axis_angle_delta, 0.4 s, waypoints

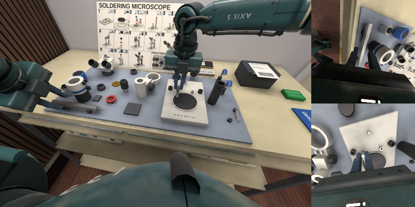R 478 -10 910, 0 0 -100, -2 -100 0, 11. L 318 355 923, 42 0 -91, 91 -1 42, 30. Base. Head 10 46. Camera 109 14 1184, 68 12 -72, 17 -99 0

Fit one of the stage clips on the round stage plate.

right position: 0.0 0.0 -0.8; gripper: 0.0
left position: 0.0 0.0 0.0
base: 0.0 0.0 0.0
head: -0.1 0.0
